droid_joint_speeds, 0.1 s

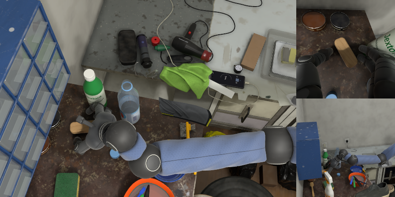R joints 26 36 13 79 48 -86 76, 756 -951 33, 20 -60 -78, -86 -49 15, 76, tips 0 -50 176, 15 49 178, -15 49 178. Torso joints 586. Camera 798 -530 992, -24 -37 -90, -84 55 0

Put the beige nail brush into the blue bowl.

[-0.01, -0.03, 0.03, -0.01, -0.01, 0.05, -0.01, 0.50, 0.000, 0.000, 0.000, 0.000, 0.000, 0.000, 0.000, 0.000, 0.000, 0.000]
